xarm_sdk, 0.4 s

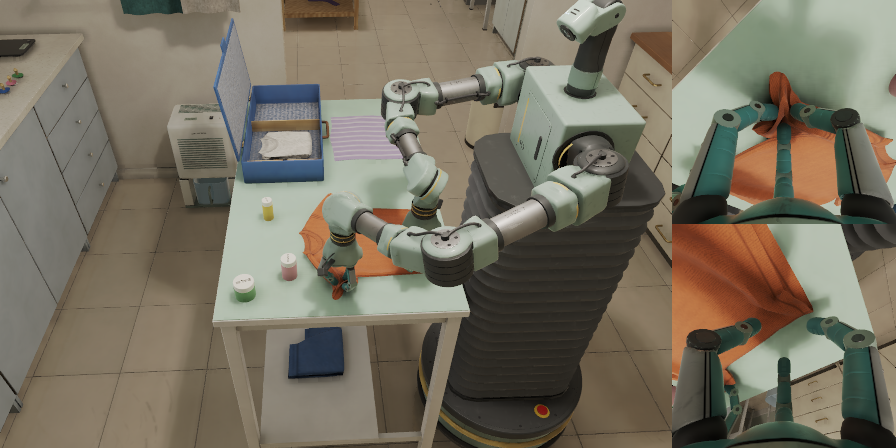R 372 127 894, 0 0 -100, -44 90 0, 59, tips 0 -38 147, 33 19 147, -33 19 147. L 563 167 855, 0 -1 -100, 100 -5 0, 17, tips 0 17 144, 13 -8 143, -14 -8 143. Base. Camera 601 1084 1855, -2 -75 -66, -100 3 -1
right.set_servo_cartesian([371.7, 127.4, 894.4, -180.0, -0.2, -154.0])
right.set_gripper_position(356)
right.move_thumb(0.0, -37.8, 146.6)
right.move_index(32.6, 18.6, 147.0)
right.move_middle(-32.8, 19.0, 146.5)
left.set_servo_cartesian([563.1, 167.3, 855.4, 179.7, 0.4, 86.9])
left.set_gripper_position(99)
left.move_thumb(0.0, 17.1, 143.8)
left.move_index(13.2, -7.7, 142.9)
left.move_middle(-14.2, -8.3, 143.1)
base.move(0.0, 0.0, 0.0)

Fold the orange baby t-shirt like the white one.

right.set_servo_cartesian([371.5, 127.3, 894.6, -180.0, -0.2, -154.0])
right.move_thumb(0.0, -37.7, 146.5)
right.move_index(32.8, 18.6, 146.9)
right.move_middle(-33.0, 19.4, 147.1)
left.set_servo_cartesian([564.4, 163.2, 854.6, 179.7, 0.4, 86.8])
left.set_gripper_position(49)
left.move_thumb(0.0, 12.6, 143.9)
left.move_index(9.5, -4.7, 142.6)
left.move_middle(-11.2, -6.3, 143.1)
base.move(-0.1, 0.1, 0.0)
